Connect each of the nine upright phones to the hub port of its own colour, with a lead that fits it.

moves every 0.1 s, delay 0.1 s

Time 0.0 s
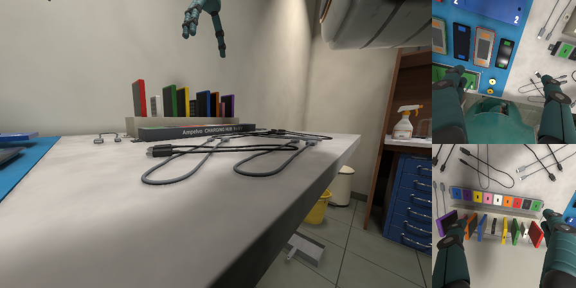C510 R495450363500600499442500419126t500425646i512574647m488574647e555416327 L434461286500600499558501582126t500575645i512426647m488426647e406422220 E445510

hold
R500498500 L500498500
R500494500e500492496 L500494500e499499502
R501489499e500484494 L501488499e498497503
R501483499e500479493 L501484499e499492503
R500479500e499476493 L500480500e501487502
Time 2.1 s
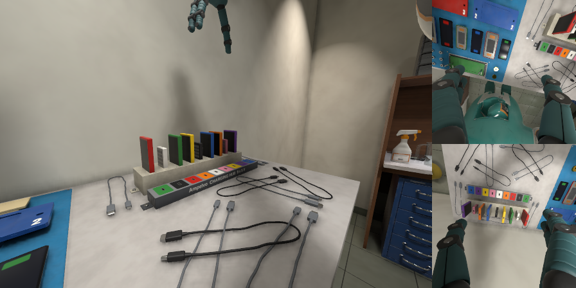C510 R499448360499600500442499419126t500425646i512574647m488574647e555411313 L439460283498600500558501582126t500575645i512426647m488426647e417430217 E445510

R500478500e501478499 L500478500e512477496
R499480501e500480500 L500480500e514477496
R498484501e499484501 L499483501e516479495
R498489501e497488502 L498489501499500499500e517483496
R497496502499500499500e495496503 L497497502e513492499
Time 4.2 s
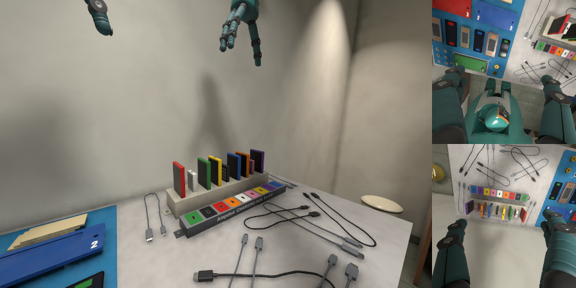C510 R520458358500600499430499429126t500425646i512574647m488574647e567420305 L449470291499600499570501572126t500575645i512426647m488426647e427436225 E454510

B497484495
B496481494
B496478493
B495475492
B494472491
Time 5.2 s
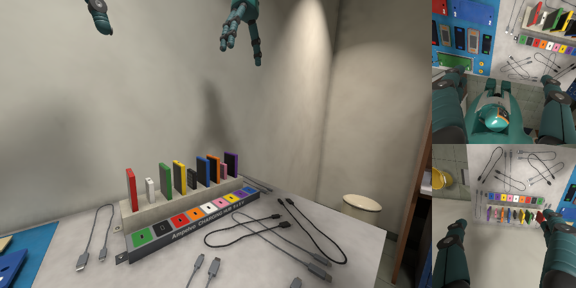C510 R520458358500600499430499429126t500425646i512574647m488574647e567420304 L449470291499600499570501572126t500575645i512426647m488426647e427436225 E454510

B492462487
B492461487
B491461487
B491461487
B491461487
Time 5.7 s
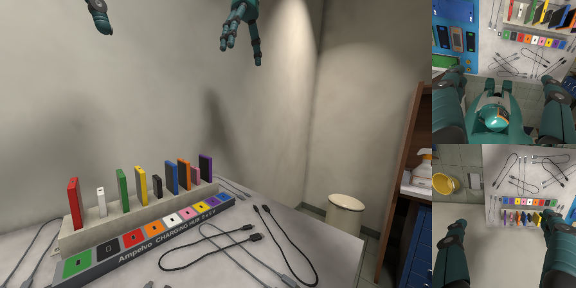C510 R520458358500600499430499429126t500425646i512574647m488574647e567420304 L449470291499600499570501572126t500575645i512426647m488426647e427436224 E454510

B492462488
B492463488
B493464488
B493466489
B493468490
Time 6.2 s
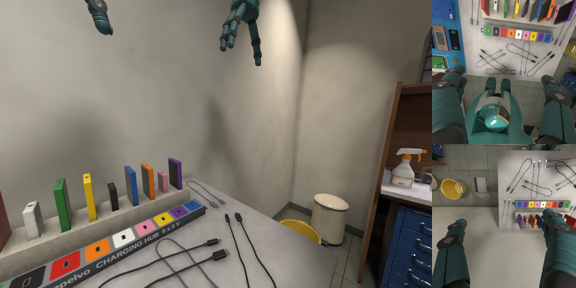C510 R520458358500600499430499429126t500425646i512574647m488574647e566420304 L449470291499600499570501572126t500575645i512426647m488426647e427436225 E454510

B493471490
B494474491
B495476492
B496479493
B497482494
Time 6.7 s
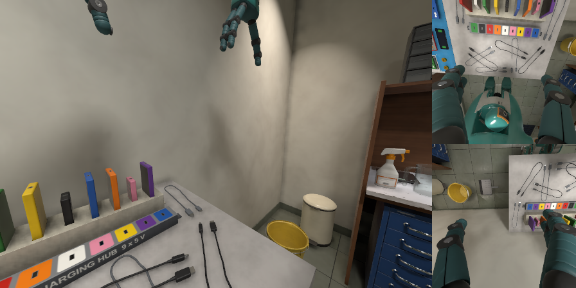C510 R520458358500600499430499429126t500425646i512574647m488574647e566420304 L449470291499600499570501572126t500575645i512426647m488426647e427436225 E454510

B497486495
B498489497
B498493498
hold
hold
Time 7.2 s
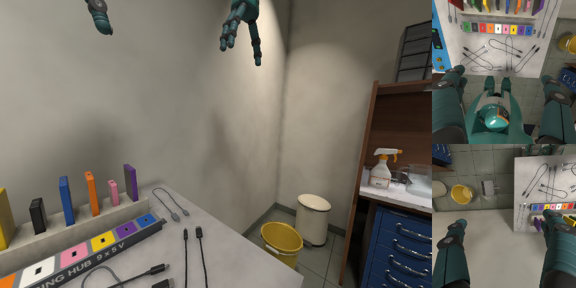C510 R520458358500600499430499429126t500425646i512574647m488574647e566420304 L449470291499600499570501572126t500575645i512426647m488426647e427436224 E454510

hold
hold
hold
hold
hold
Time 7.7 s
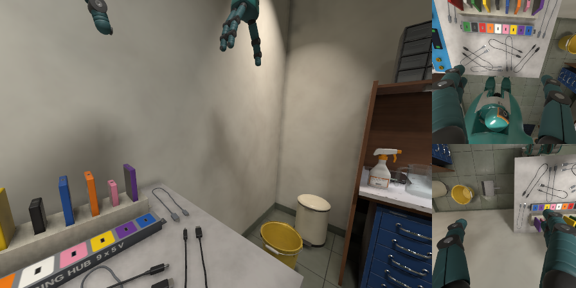C510 R520458358500600499430499429126t500425646i512574647m488574647e567420304 L449470291499600499570501572126t500575645i512426647m488426647e427436225 E454510

hold
E504502
E523512
E554527
E588544
E615558
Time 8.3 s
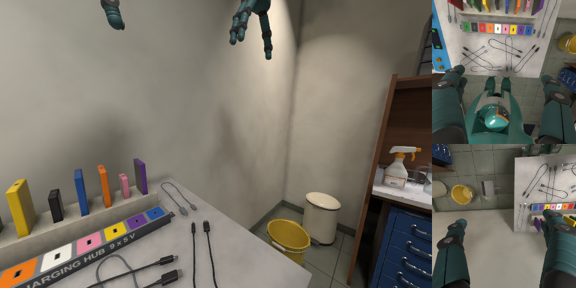C513 R531457356500600499424499435126t500425646i512574647m488574647e573419298 L454469295499600499575501566126t500575645i512426647m488426647e427435230 E459512

E626564
E620561
E597549
E562531
hold
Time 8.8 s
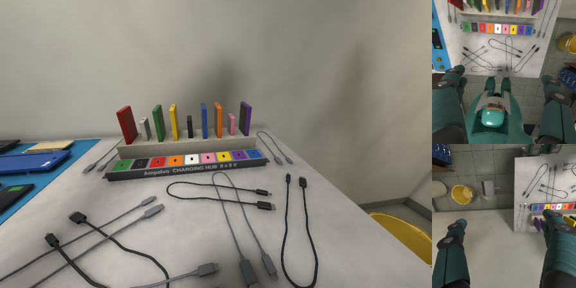C530 R600449315499600499401499490126t500425646i512574647m488574647e601412244 L502461309499600500599501511126t500575645i512426647m488426647e443428271 E494530

hold
hold
hold
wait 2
Lt500496500i500505500m500505500
Lt500497500i500509502m500509502
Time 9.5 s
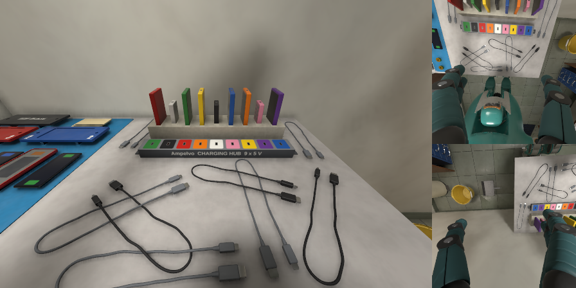C533 R609448304499600499400499501126t500425646i512574647m488574647e602410233 L511460308499600500600501500126t500575645i512426647m488426647e448426278 E500533

Lt500480506i500527506m500527506
Lt500464507i500529504m500529504
Lt500463506i500529503m500529503
Lt500470501i500528499m500528499
Lt500480498i500528496m500528496
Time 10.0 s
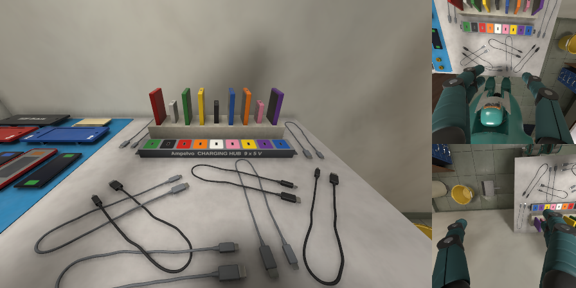C533 R609448304499600499400499501126t500425646i512574647m488574647e602410233 L511460308499600500600501500059t500537653i512461652m488461652e448426278 E500533

Lt500486497i500523495m500523495
Lt500486494i500514496m500514496
Lt500489494
Lt500493496
hold
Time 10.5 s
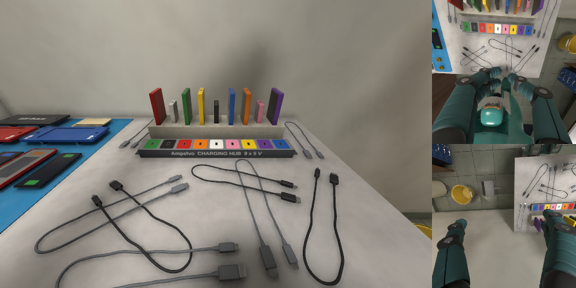C533 R609448304499600499400499501126t500425646i512574647m488574647e602410233 L511460308499600500600501500009t500514646i512488647m488488647e448426278 E500533

L500500500500499500500t500494500i500505500m500505500
L499502501500495500500t500494500e497496498
L497505501500489500500t500494500i500505500m500505500e494493497
L494510502500481500500t500496498i500503499m500503499e491496499
L492514503500472500500t500485492i500512494m500512494
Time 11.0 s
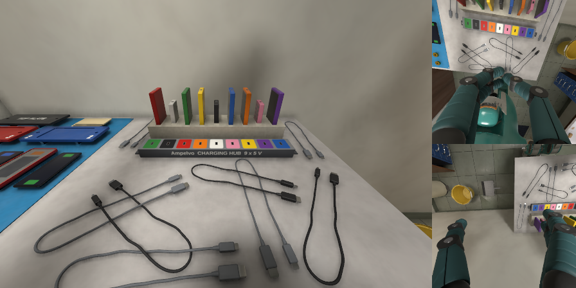C533 R609448304499600499400499501126t500425646i512574647m488574647e602410233 L510461309499600500599501511000t500507646i512493647m488493647e447425277 E500533

L490518504500464500500t500474484i500521489m500521489
L489520505500460500500t500473481i500523487m500523487
L488522505500458499500t500480487i500517491m500517491
L488522505500457499500t500488493i500510495m500510495
L488521504500456500500t500495497i500505498m500505498
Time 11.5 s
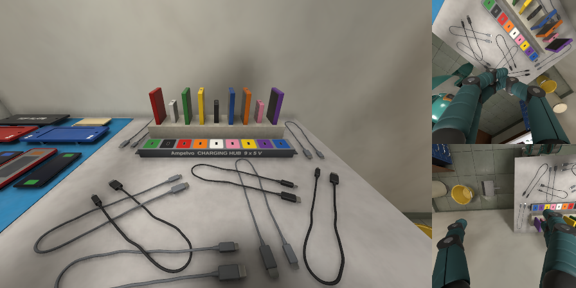C533 R609448304499600499400499501126t500425646i512574647m488574647e602410233 L505472311499600500569500572000t500499642i512499644m488499644e440426278 E500533

L489521504500456500500t500501500i500500501m500500501
L489522505500457500500t500505501i500497501m500497501
L489522505500457500500
L490522504500457500500e491499498
L490522504500457499500i500498501m500498501
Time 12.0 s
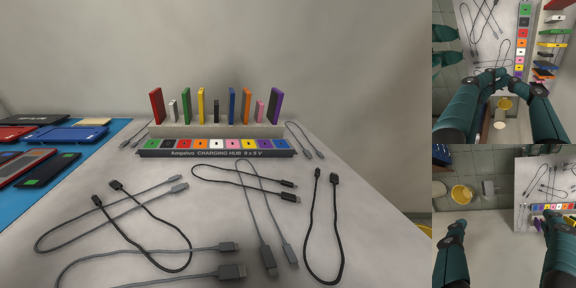C533 R609448304499600499400499501126t500425646i512574647m488574647e602410233 L498483313499600500496500600000t500503643i512496645m488496645e433428278 E500533

L491522504500457499500
L491524504500456500500i500498501m500498501
L492524503500456500500t500502501
L493523503500457500500
L494524503500458500500
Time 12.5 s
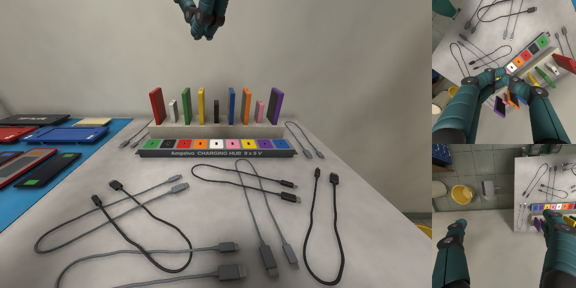C533 R609448304499600499400499501126t500425646i512574647m488574647e602410233 L494496315500600500425500567000t500504643i512495646m488495646e429428278 E500533

L495526502500459499500
L496531502500463499500
L497537502500470500500
L498546501500480500500e506515507
L499553500500488500500e506520509
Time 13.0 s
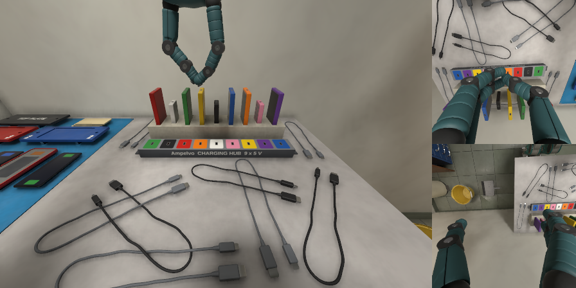C533 R609448304499600499400499501126t500425646i512574647m488574647e602410233 L491513316499600500400499508000t500504643i512495646m488495646e429432280 E500533

L500558500e507527511
L500562500t500500501e508532512
L500555501i500501500m500501500
L500547500
L500533500
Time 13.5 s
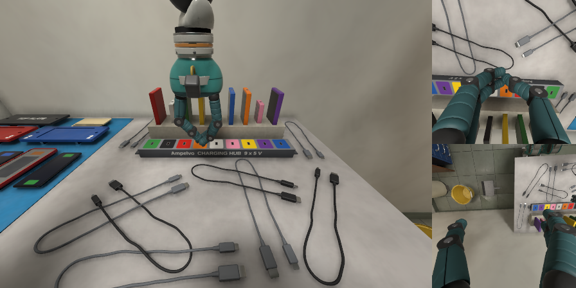C533 R609448304499600499400499501126t500425646i512574647m488574647e602410233 L491543316499600500400500501000t500504644i512495646m488495646e434446285 E500533

L500521500
L500510501t500499499
L500504500500499500500t500499499
L500500500t500499500m500501499
Li500501499
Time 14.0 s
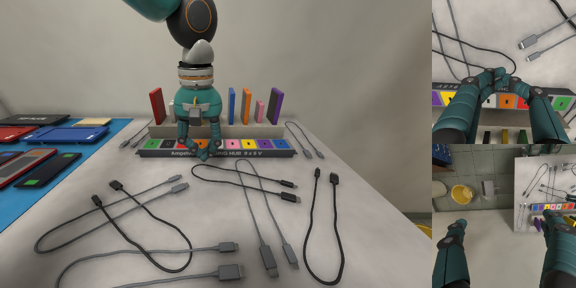C533 R609448304499600499400499501126t500425646i512574647m488574647e602410233 L491551316500600500400500500000t500504644i512495647m488495647e435452287 E500533

hold
hold
Li500502499m500502499
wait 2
L502505500
L504510499
L504513499
L504513499
L505513499
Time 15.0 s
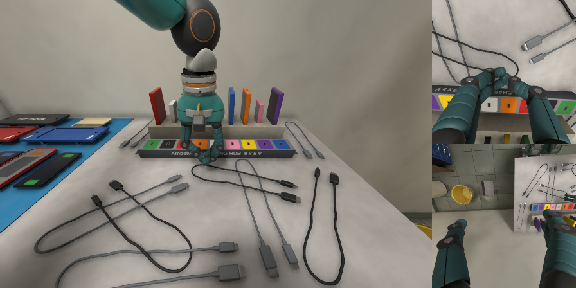C533 R609448304499600499400499501126t500425646i512574647m488574647e602410233 L492555316500600500400500500000t500503644i512495646m488495646e437455287 E500533

L505511499500501499500
L503507500
hold
L500500500
hold
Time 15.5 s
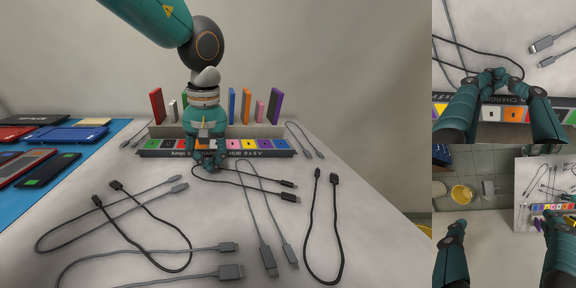C533 R609448304499600499400499501126t500425646i512574647m488574647e602410233 L494559315500600500400500501000t500503644i512495646m488495646e439458287 E500533

hold
L500502500501499500500
L500505500
L500506500
L500506500
L500505500
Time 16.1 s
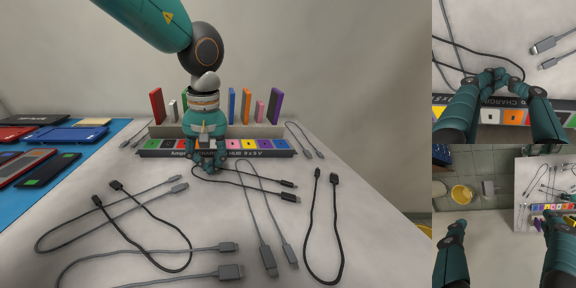C533 R609448304499600499400499501126t500425646i512574647m488574647e602410233 L494561315500600501400500500000t500503644i512495646m488495646e439459288 E500533

L500506500
L500500500
Li500501500m500501500
hold
hold
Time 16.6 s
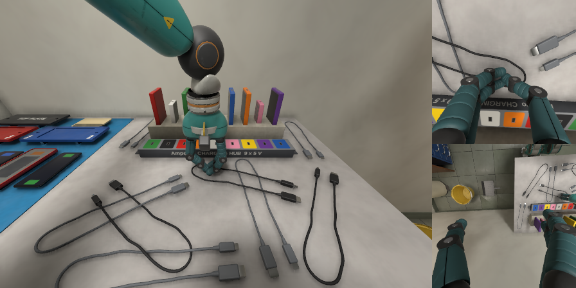C533 R609448304499600499400499501126t500425646i512574647m488574647e602410233 L494562315500600500400500500000t500504644i512495646m488495646e440460288 E500533

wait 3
L499500500499500501500
L499501501
L501501496
L501502489
L502502479
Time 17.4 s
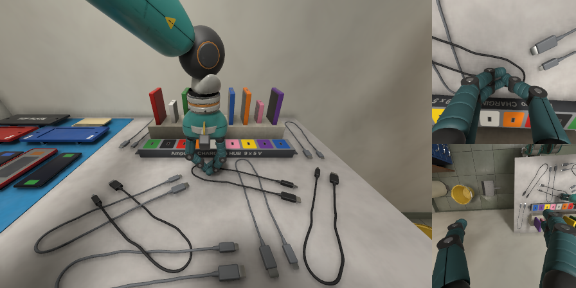C533 R609448304499600499400499501126t500425646i512574647m488574647e602410233 L494562315500600500400500500000t500504644i512495646m488495646e440460288 E500533

L503501469
L503501468
L503501475t500485492i500512494m500512494
L502501485t500474483i500522488m500522488
Lt500470477i500526484m500526484
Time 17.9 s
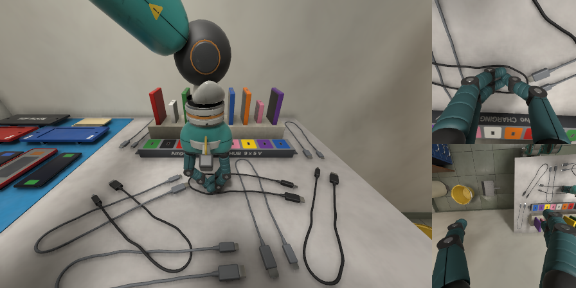C533 R609448304499600499400499501126t500425646i512574647m488574647e602410233 L495562302500600500400500500000t500502644i512496646m488496646e440455287 E500533

hold
Lt500475480
Lt500480484i500517489m500517489e514486497
Lt500482486i500514491m500514491
Lt500482486i500516491m500516491
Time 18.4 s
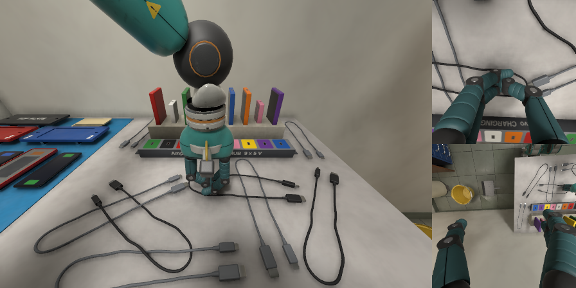C533 R609448304499600499400499501126t500425646i512574647m488574647e603410233 L495562300499600499400499500000t500490637i512507640m488507640e443453287 E500533

Lt500516509i500489507m500489507
L500494501
L500484500t500491495i500510495m500510495
L500471499t500480486i500520487m500520487
L500457499t500478484i500521486m500521486
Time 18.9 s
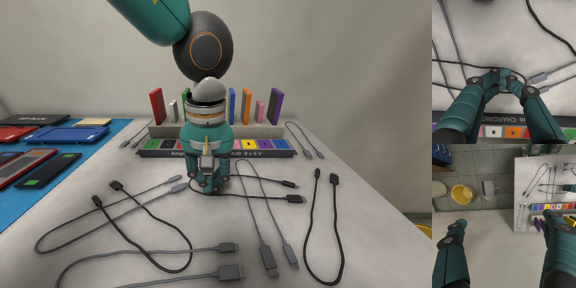C533 R609448304499600499400499501126t500425646i512574647m488574647e602410233 L495559300500600500400500500000t500491639i512505643m488505644e443449286 E500533

L500454500t500480484
L500464499t500516507i500489505m500489505
L500479499
L500491500t500515506
hold
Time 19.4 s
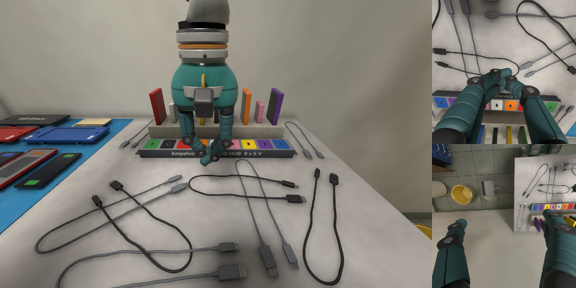C533 R609448304499600499400499501126t500425646i512574647m488574647e602410233 L495541300499600500400499500000t500492640i512505644m488505644e438437283 E500533

Lt500513505
Li500491504
Li500490504m500490504
Lt500513506
hold
Lt500513505
Li500489505m500489505
Lt500513505
Lt500513505
Lt500513505
